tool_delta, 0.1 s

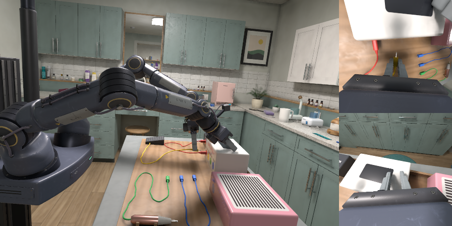R 268 271 803, 71 65 26, 34 0 -94, 24. L 138 321 891, 13 92 -38, -13 -36 -92, 12. Base. Camera 1249, 1 19 98, 100 -8 0

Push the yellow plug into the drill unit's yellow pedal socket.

R500500499500497500500 L518493517498507482488 B500500500
